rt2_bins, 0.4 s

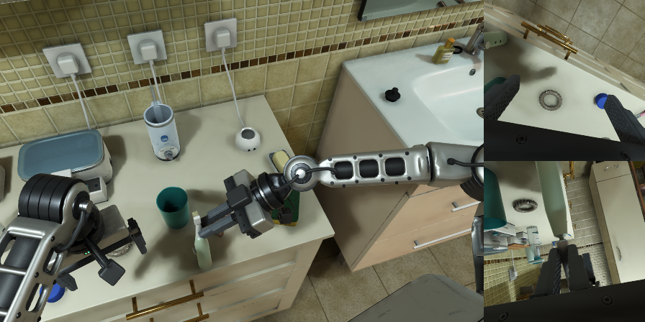R 493 4 174, 21 85 -49, -97 24 0, 11. L 510 179 192, 0 0 -100, 0 100 0, 110. Camera 216 104 763, 51 -33 -80, -52 -85 2

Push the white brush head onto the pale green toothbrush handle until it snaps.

0 127 128 121 124 130 129 255 128 128 128 128 128 128 0
